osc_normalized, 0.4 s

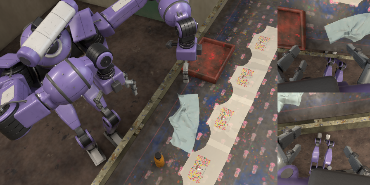R 482 78 263, 0 0 -100, 0 -100 0, 128. L 505 439 162, 0 0 -100, 64 -77 0, 128. Camera 1105 -122 1086, -56 27 -78, 61 78 -17

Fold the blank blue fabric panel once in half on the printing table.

[0.000, 0.000, 0.000, 0.000, 0.000, 0.000, -1.00, 0.124, -0.099, -0.208, -0.036, -0.016, 0.091, -0.35]
